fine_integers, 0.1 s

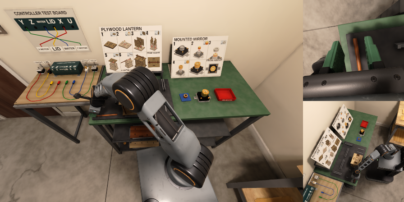R 447 418 73, 6 49 -87, 99 -12 0, 40. Camera 12 152 679, 59 -12 -80, -20 -98 0
44679,41820,7268,-20535,-18227,-5460,4045

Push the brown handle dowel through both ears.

44709,42023,7109,-20551,-18206,-5458,4045
